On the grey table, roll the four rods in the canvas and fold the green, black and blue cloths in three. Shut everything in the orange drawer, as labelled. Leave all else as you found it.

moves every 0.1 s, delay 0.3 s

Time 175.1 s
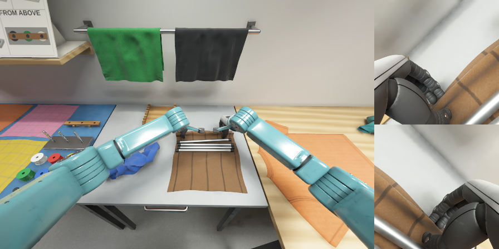C545 R543628362499600503501497600013t516536621i521561623m504566624e588584279 L496628362501600502499502400015t516466622i521437624m504434624e438579290 E500545

R500504502t500503500i500498500 L500504502t500497500i500503500m500502501
R500505502t500503500i500497500m500498501 L500505502t500496499m500502500
R500505502t500504499m500498501 L500505502t500495499i500503499m500502500
Rt500504499i500497500m500498501 Li500504499
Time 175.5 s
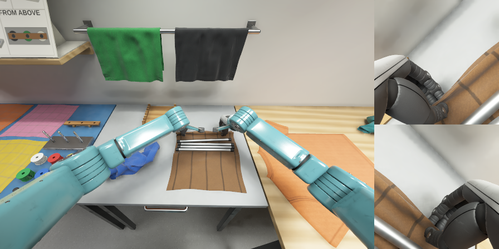C545 R543628363499600503501497600003t517541621i521557623m504561623e587584279 L496628363500600503499503400003t516459621i521443623m504439623e439578290 E500545

Rt500505498i500497499m500498500 Lm500501500
Rt500506498i500497499 Lt501494498m500501500
Ri499496499m500499500 Li500504499
Lm500501500
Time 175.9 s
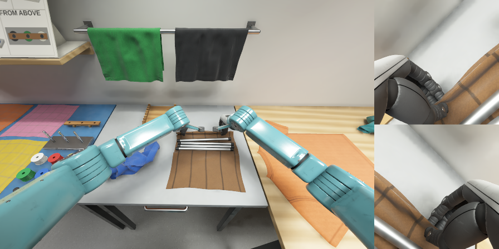C545 R543628364499600503501497600000t516541621i521555623m504558623e587584280 L496628364501600503499503400000t516458621i521444623m504442623e440578291 E500545

L499506500
R501506500t500507498i500496499m500499500
Li500504499m500501500
hold
Ri500495499 Lt501493498
Li499505499
R501504500m500499500 L500504500
R501501499500500499500t500508497 L500501500500500501500
R501499499 L499499500t501492497m500501500
R500496498501500499500i500495498m500499500 L499496499501500501500i500506498
